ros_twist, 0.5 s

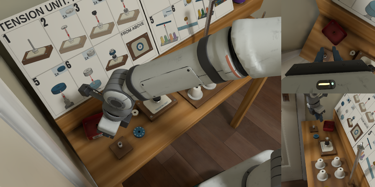R 394 364 87, 21 23 -95, 74 -67 0, 28. Camera 53 379 676, 56 -21 -80, -41 -91 -6

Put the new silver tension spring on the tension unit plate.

twist: {linear: {x: -0.073, y: -0.034, z: -0.040}, angular: {x: -0.01, y: 0.01, z: 0.06}}
gripper: {position: 0.028}
